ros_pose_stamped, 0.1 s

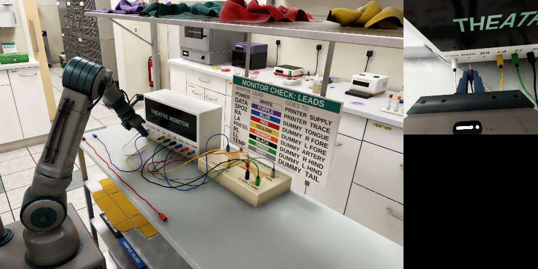R 521 275 915, 56 7 -82, 13 -99 0, 12. Base. Camera -20 -827 1437, 56 72 -40, 79 -61 1
pose: {position: {x: 0.5209, y: 0.2749, z: 0.9151}, orientation: {x: -0.953, y: -0.063, z: -0.296, w: 0.018}}
gripper: {position: 0.0116}
base: {forward: 0.0000, left: 0.0000, turn_left: 0.000}

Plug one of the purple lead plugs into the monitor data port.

pose: {position: {x: 0.5219, y: 0.2765, z: 0.9136}, orientation: {x: -0.953, y: -0.063, z: -0.297, w: 0.019}}
gripper: {position: 0.0000}
